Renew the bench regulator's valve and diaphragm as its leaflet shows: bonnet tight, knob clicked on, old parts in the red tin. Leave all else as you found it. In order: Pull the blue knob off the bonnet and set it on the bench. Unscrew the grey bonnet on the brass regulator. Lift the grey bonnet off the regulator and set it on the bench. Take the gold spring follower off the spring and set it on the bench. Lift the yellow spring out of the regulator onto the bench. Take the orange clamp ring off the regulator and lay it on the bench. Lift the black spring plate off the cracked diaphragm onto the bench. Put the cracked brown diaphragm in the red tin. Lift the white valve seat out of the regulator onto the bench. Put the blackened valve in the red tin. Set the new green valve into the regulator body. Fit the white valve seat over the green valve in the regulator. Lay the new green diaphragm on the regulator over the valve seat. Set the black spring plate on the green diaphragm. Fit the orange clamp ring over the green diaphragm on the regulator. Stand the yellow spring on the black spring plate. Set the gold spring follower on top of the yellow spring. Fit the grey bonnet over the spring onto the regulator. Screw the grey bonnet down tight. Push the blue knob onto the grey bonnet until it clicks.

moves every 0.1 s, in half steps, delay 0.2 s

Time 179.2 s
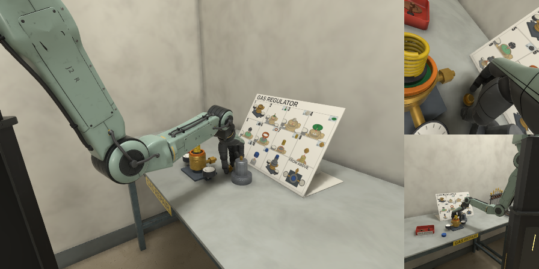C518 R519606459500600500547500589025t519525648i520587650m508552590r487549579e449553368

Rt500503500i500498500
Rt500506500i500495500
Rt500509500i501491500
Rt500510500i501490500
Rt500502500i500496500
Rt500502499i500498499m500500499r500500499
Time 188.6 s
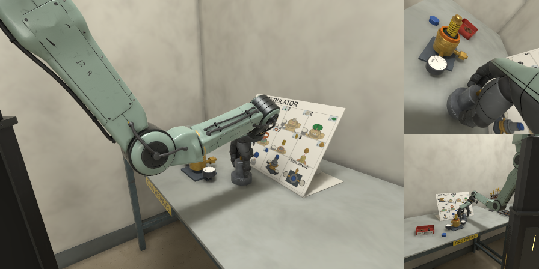C518 R528598439500600500479500598057t519517649i530593650m508594650r487549580e465548367

Rt500510500i500489500m500489500r500500499
Rt500498500i500499500m500495500
Rt501505499i500498499m500499499
Rt501515496i499494498m500495497r500500497
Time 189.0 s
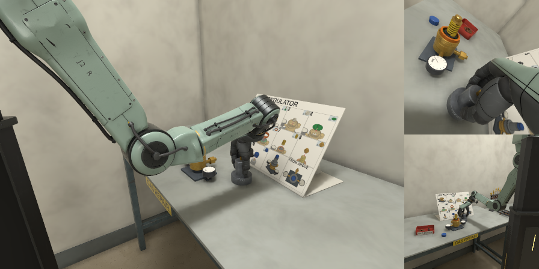C518 R528598439500600500479500598037t519526649i531583650m508582650r487548580e465548367

Rt502525494i499489497m500491496r500500496
Rt502526493i499488497m500489496
Ri498487497m500488496r500500497
Rt502525494r500500497
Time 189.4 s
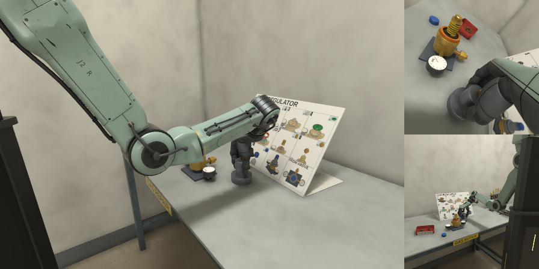C518 R528598439500600500479500598035t519527648i531582650m508582649r487549576e465548367

Ri498487497r500500497
Rm499488496r500501497
R500498500r500501497
R500492500e500492500
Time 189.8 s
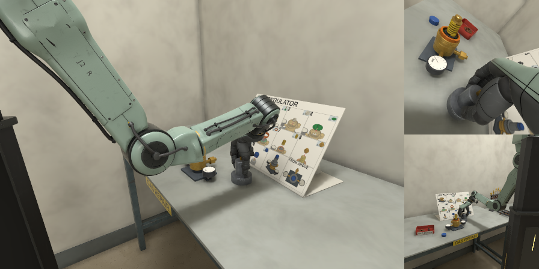C518 R528598439500600500479500598035t519527648i531582650m508581649r487549573e465548367

R500478500r500501497e500478500
R500462500e501464502
R500450500e502458501
R500438500r500501499e502456501
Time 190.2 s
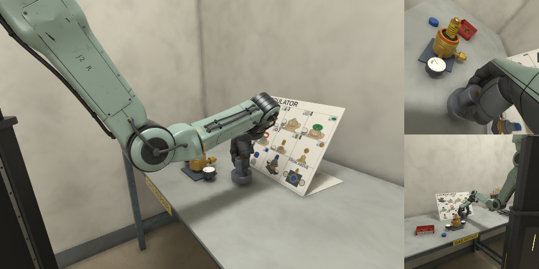C518 R528595439500600500479500598035t519528649i531582650m508581650r487550569e465546367

R500444500e502458501
R500454500e502460501
R498460499e500460500
R499456498e500458500
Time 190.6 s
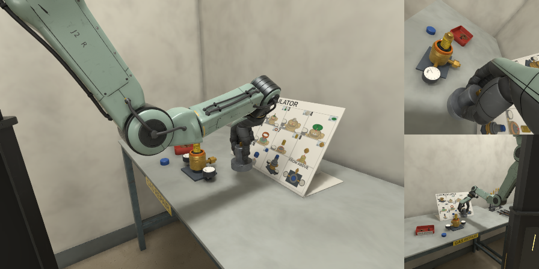C518 R528584439500600500479500598035t519528649i531582650m508581650r487551568e466536367

R499454498e502458501
R500456500e502458501
R500458500e501458502
R500458500e500458500
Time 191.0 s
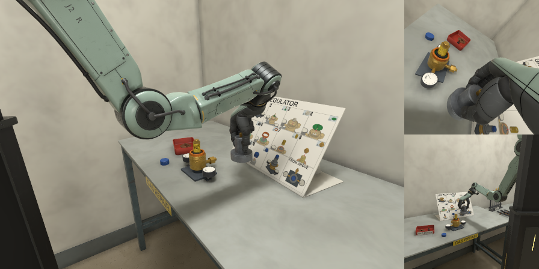C518 R528575439500600500479500598035t519528649i531582650m508581650r487551568e466527367

R499464498e500458500
R498476499e500468500
hold
R500496500
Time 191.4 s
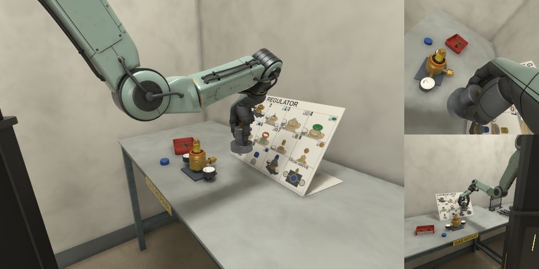C518 R528567439500600500479500598035t519528649i531582650m508581650r487551568e466518367

hold
hold
hold
R492478502500496500500
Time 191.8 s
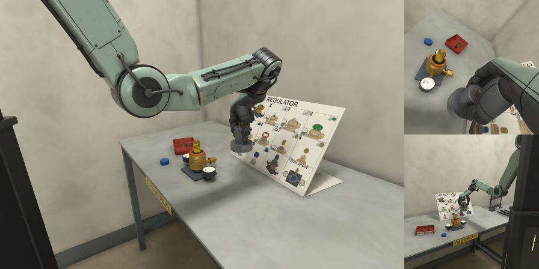C518 R528567439500600500479500598035t519528649i531582650m508581650r487551568e465516367

R483464507500490500500
R459458523500472500500
R432464537500454500500
R415474546500444500500
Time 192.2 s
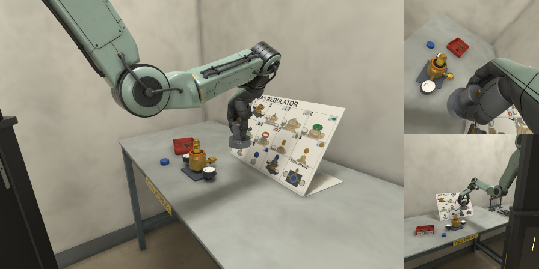C518 R526562440500600500473500596035t519527649i531582650m508581650r487551568e465516368

R409488545499440502500
R407494546499438502500
R410496547501440502500
R415502544501444502500
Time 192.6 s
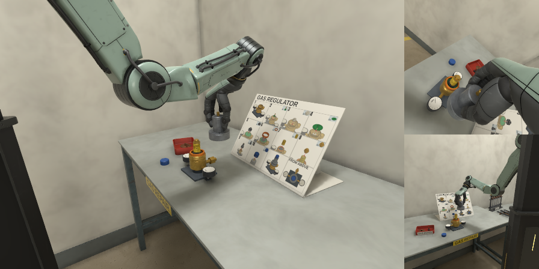C518 R507558450500600500436501577035t519527649i531582650m508581650r487551568e465514375

R425504537501450502500
R449508525501466502500
R473512514500482500500
R488506503
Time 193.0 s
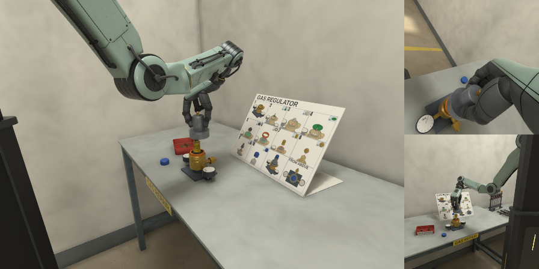C518 R490560459500600500411500546035t519528649i531582650m508581650r487551568e463511384

R498500499501498502500
hold
hold
R498506501500490500500
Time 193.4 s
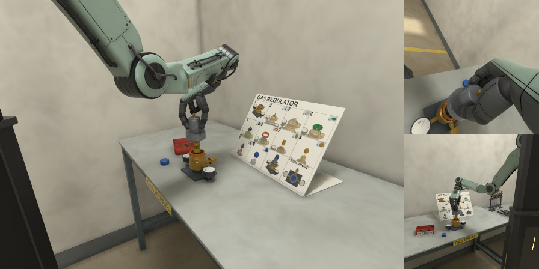C518 R488561460500600500409500541035t519527649i531582650m508581650r487551568e463511387

R498514501500478500500
R499518498500470500500
R501520498500468500500
R499522498500468500500
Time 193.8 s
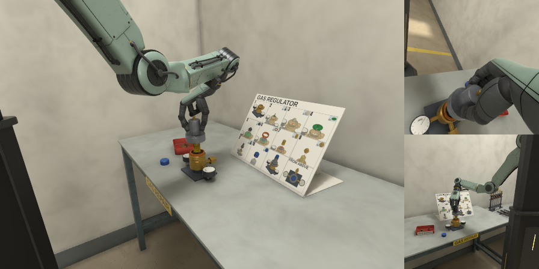C518 R488564460500600500405500531035t519528649i531582650m508581650r487551568e464509389

R500522500500468500500
R500520500500468500500
R499520498500468500500
R499522498501468498500
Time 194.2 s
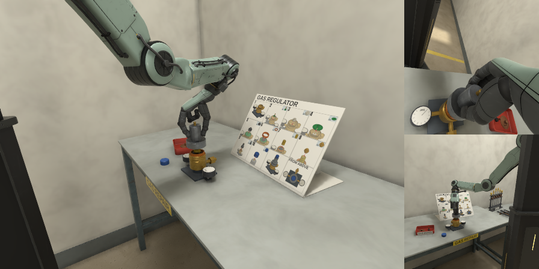C518 R488570460499600500400499506035t519527649i531582650m508581650r487551568e466504395

R499522498501468498500
R500520500500468500500
R502520499500470500500
R500518500500482500500
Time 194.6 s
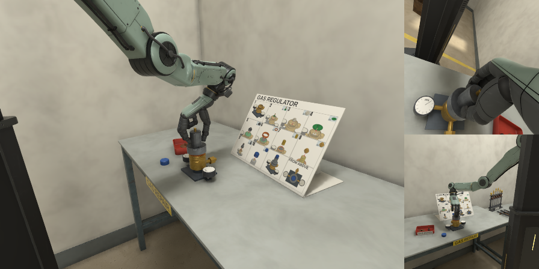C518 R488576459500600500402500481035t519528649i531582650m508581650r487551568e468499401

R500512500
R499504498
hold
hold
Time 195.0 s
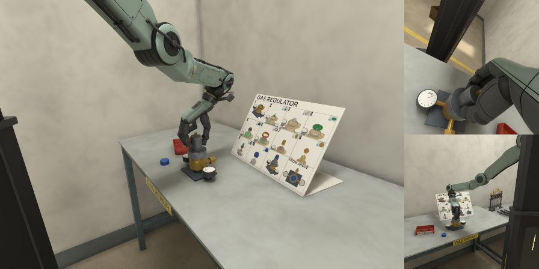C518 R488580460500600500404500470035t519527649i531582650m508581650r487551568e470493407

R499498498500510500500
R500498500500522500500
R500498500500540500500
R500498500500554500500
R500498500500568500500
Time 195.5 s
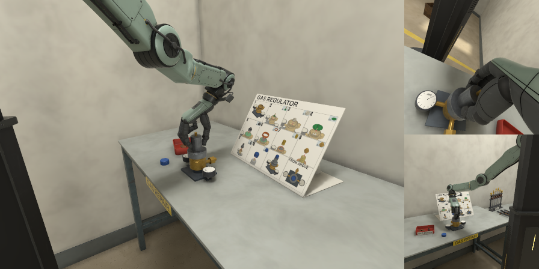C518 R488580460500600500402500478035t519527649i531581650m508581650r487551568e470495405

R500498500500580500500
R500498500502586499500
R500498500502586499500
R500498500500586500500
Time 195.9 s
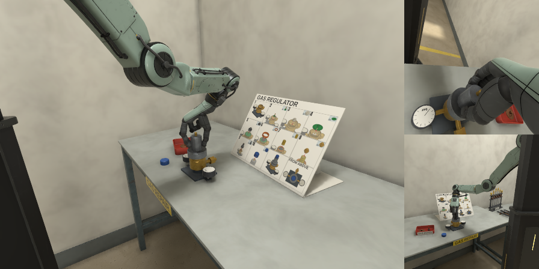C518 R488580460500600499404500528035t519527649i531581650m508581650r487551568e465507391

R500498500500584500500
R500498500501582498500t504526493i498487496
R500498500501580498500
R500498500502576499500
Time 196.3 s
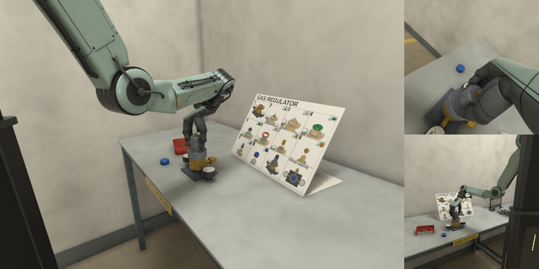C518 R488580460499600499434500576035t519527649i531581650m508581650r487551568e454518375

R500498500500570500500
R500498500499564498500
R500498500499560498500
R500498500499558498500
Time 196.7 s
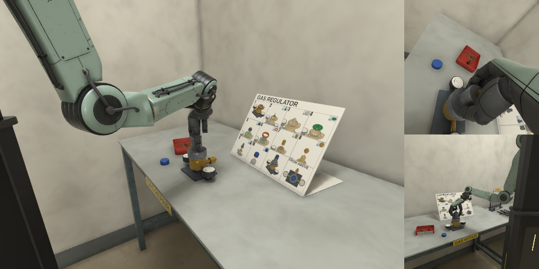C518 R488580460499600500494500600035t519527649i531581650m508581650r487551568e442524363

R498498501499556498500
R498498501499552498500
R500498500499550498500
R500498500499552498500
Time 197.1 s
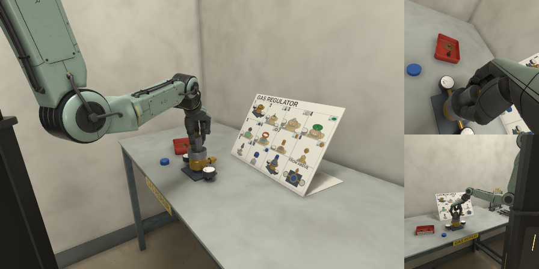C518 R489580460499600500533500594035t519527649i531581650m508581650r487551568e435525358

R498498501499554498500
R498498501498554499500
R500500500498556499500
R500500500498560501500
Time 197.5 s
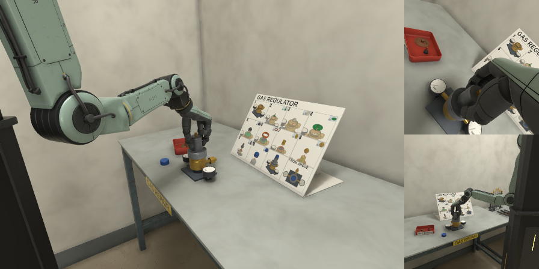C518 R489580460500600501571500570035t519527649i531581650m508581650r487551568e433526357

R498498501498564501500
R498500501498570499500
R498500501498574499500
R498498501498578501500
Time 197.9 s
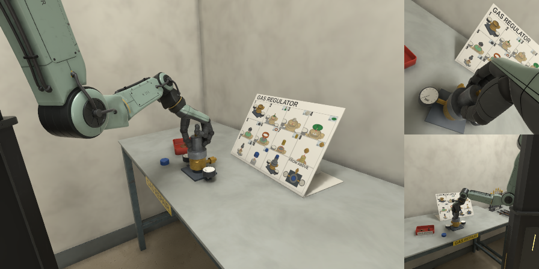C518 R489580460499600501595500532035t519527649i531582650m508581650r487551568e434525364

R500500500498582501500
R498500501496582501500
R498498501496582501500
R500498500496584501500
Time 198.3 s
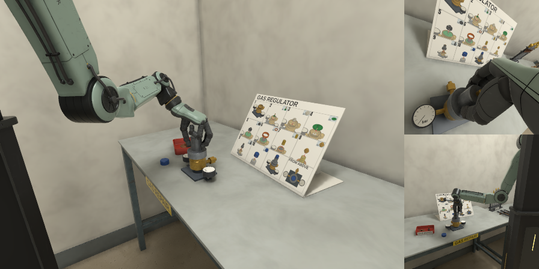C518 R488580460500600502597500474035t519527649i531581650m508581650r487551568e436520379

R500500500499584502500
R498498501499580502500
R498498501499578502500
R501498502499578502500
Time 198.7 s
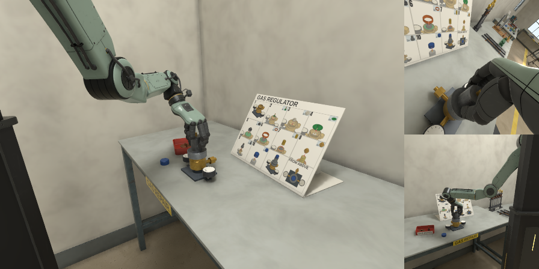C518 R488580460501600501563501422035t519527649i531581650m508581650r487551568e442510398

R500498500499574502500
R500498500499548502500
R500498500499518502500
hold
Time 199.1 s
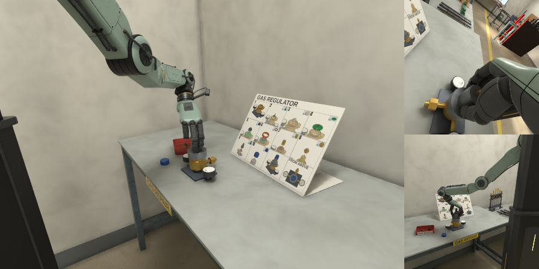C518 R488580460501600501510501400035t519527649i531582650m508581650r487551568e452497412

hold
R500500500t502514497i499492498m500493498
Rt500501500i500499500m500499500
Rt500499500i500501500m500501500
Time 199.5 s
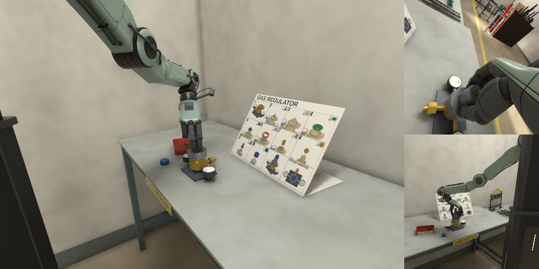C518 R488580460501600500502500400035t520527649i531582650m508581650r487551568e454494415

R500502500500498500500
R500502500500490500500t500500499i500501500m500501500
R500500500500478500500t500499500i500501500
R500500500500464500500t500496500i500504500m500504500
R500500500500450500500t500492500i500508500m500510499r500498505
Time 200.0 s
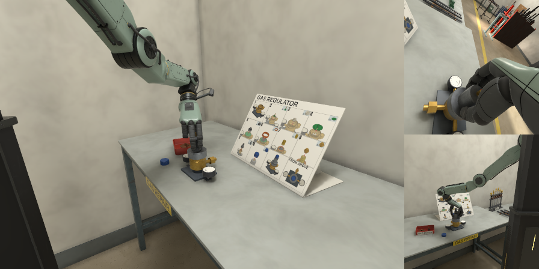C518 R488580460500600500505500400039t519525649i531584650m508583650r487551568e453495414

R499500498500436500500i500509500m500512499r500497508
R499500498500424500500t500497500m500507500r500497508
R499500498501420498500r500499506
R500500500501420498500r500500504
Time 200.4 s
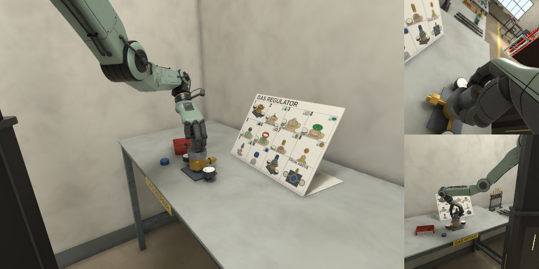C518 R488580460499600500541500409054t519519648i531591650m508592649r487549572e446504406

R502502499500418500500m501499500
R502502499500416500500
R500500500502418499500r500500501
R500500500502418499500
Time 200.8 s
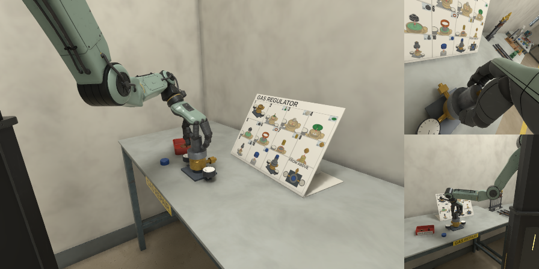C518 R488580460499600499586500449057t519518649i531594650m508595650r487548579e439516389

R500500500502422499500
R500502500504424499500
R500502500504428499500
R500500500502434499500
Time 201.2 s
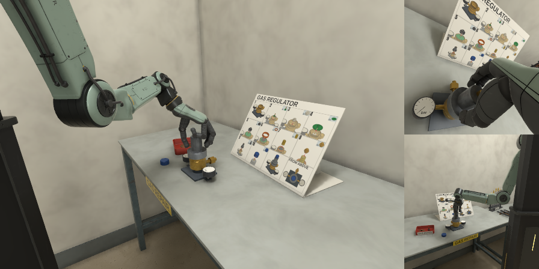C518 R488580460499600499600501509057t519518649i531594650m509594650r487548580e435523371

R500500500502438501500
R500500500502442501500
R502500501502446501500
R502500501502448499500
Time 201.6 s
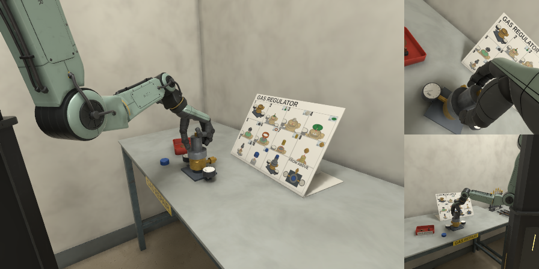C518 R488580460500600499582500557057t519518649i531594650m509594650r487548580e433525360

R500500500500448500500
R500502500501448502500
R500500500501448502500
R500500500500448500500
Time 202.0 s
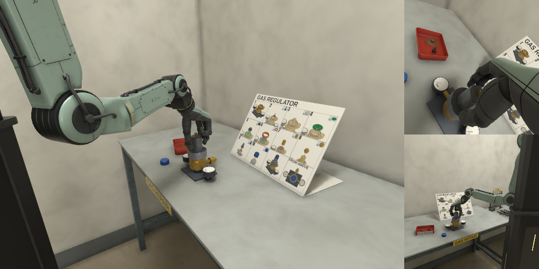C518 R488580460500600500553500585057t519518649i531594650m509594650r487548580e434526357

R500500500500444500500
R500500500501440502500
R502498501501436502500
R502500499500432500500
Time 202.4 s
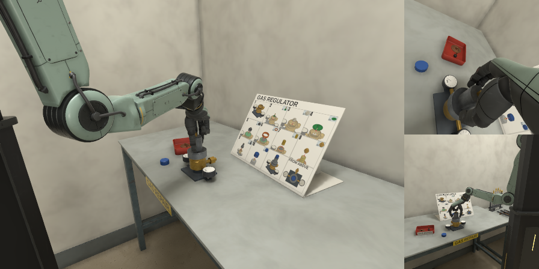C518 R488580460500600500514500599057t519518649i531594650m509594650r487548580e438525360

R500502500500428500500
R500500500498424501500
R500500500498420501500
R500500500498416501500
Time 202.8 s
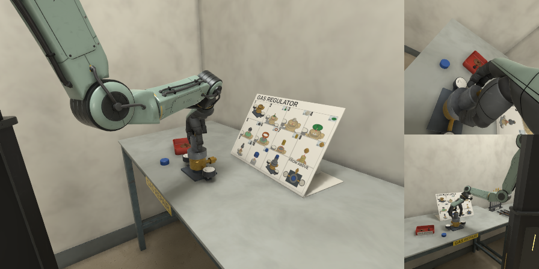C518 R488580460501600500464500593057t519518649i531594650m509594650r487548580e447522368

R500500500498414501500
R500498500498414501500
R499498498498416501500
R498498499498418501500
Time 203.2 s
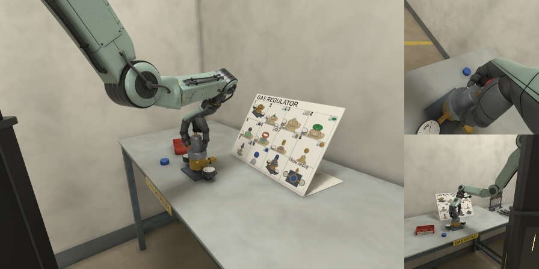C518 R488580460501600501420500561057t519518649i531594650m509594650r487548580e460513383

R499500498498422501500
R500500500498424499500
R499498498498446499500
R498496499498478499500
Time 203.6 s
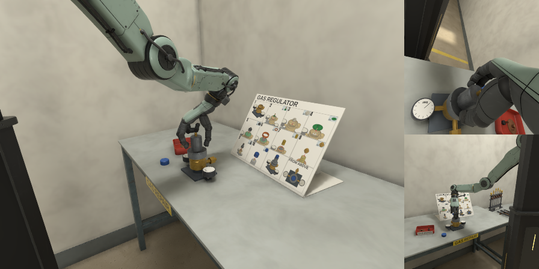C518 R488580460499600501400500495057t519518649i531594650m509594650r487548580e469500400

hold
hold
R502500499t500501500i500499500
Rt500504500i500496500m500496500
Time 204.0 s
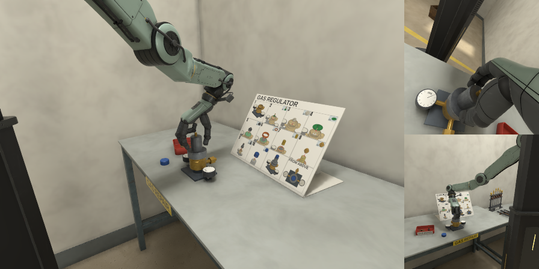C518 R488580460500600500404500471057t519518649i531594650m509594650r487548580e470493407

Rt500508500i500492500m500492500
Rt500510500i500490500m500490500
Rt500511500i500489500m500489500
Rt500499500i500493500m500493500
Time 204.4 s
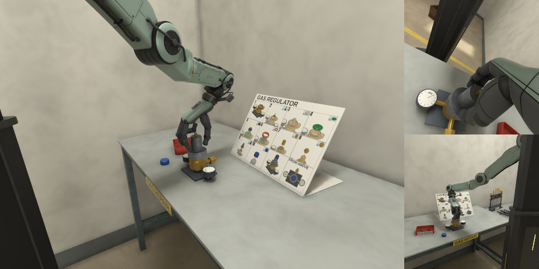C518 R488580460500600500404500471049t519522649i531590650m509590650r487548580e470493407

Rt501506499i499498499m499499499r500500499
Rt502517496i498495498m499496497r500500497
Rt503526493i498492497m499492496r500500496
R500500500500508500500i499491498r500500496
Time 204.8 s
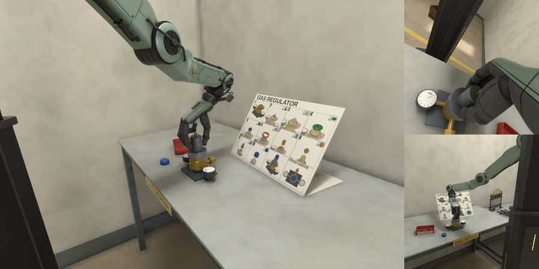C518 R488580460500600500404500471038t519525649i531582650m508582650r487548580e470493407

R498498501500518500500t503525494i499487497m500489497r500500496
R498498499500534500500t502524494r500500497
R498500499500548500500r500501497
R500500500500562500500r500501497
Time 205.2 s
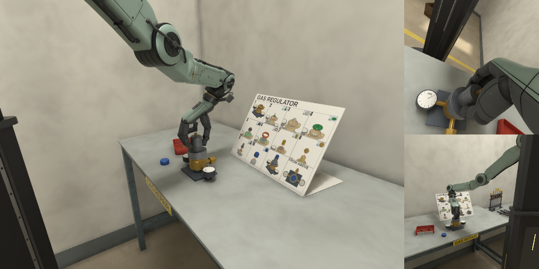C518 R488580460500600500403500477036t519528648i531583650m508583649r487548574e470494406

R500500500500574500500
R500500500502582499500r500501497
R498500501502584499500
R498500501502586499500
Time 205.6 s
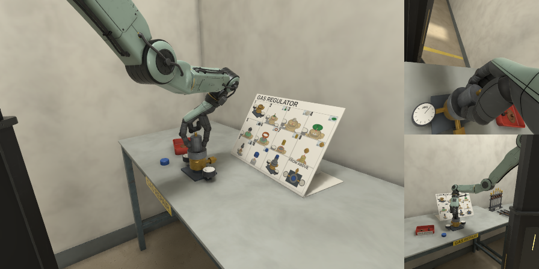C518 R488580460500600499403500523035t519528648i531582650m508582649r487549571e466505393

R498500501502586499500r500502498
R500500500502584499500
R500500500500580500500
R498500501500576500500
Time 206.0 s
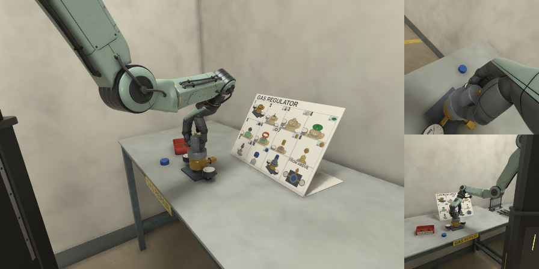C518 R488580460500600499436500577035t518528648i531582650m508582649r487551568e455518376

R500500500501572498500
R500500500501566498500
R498500501499562498500
R498500501499560498500
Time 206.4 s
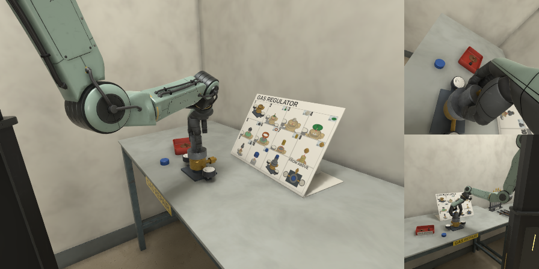C518 R488580460499600499483500599035t518528648i531582650m508582649r487552567e443524364

R500500500499556498500
R500500500499552498500t505525493
R500500500499552498500
R501500502499552498500
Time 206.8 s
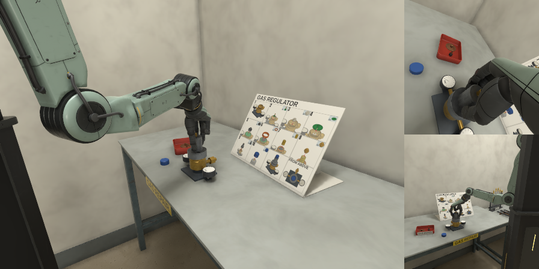C518 R488580460499600500534500594035t518528648i531582650m508582649r487552567e436525358

R501500502499552498500
R500500500499554498500
R501500502498556499500
R501500502498558501500
